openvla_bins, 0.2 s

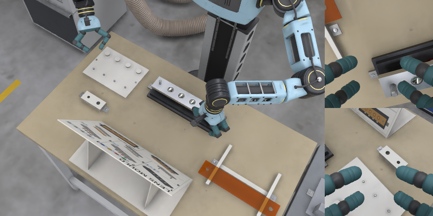R -255 -211 1291, 17 96 23, -97 20 -12, 37, tips 19 -26 111, 19 26 111, -19 26 111, -19 -26 111. L 164 61 1214, -1 48 88, -61 -70 38, 49, tips 19 32 116, 19 -33 116, -19 -33 116, -19 33 116. Base. Camera 1201, 1 -49 -87

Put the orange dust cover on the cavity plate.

128 128 128 128 128 128 84 128 128 128 128 128 128 128 128 128 128 128 128 134 139 123 127 113 103 110 128 128 128 128 128 128 128 128 128 128 128 128 128 128 128
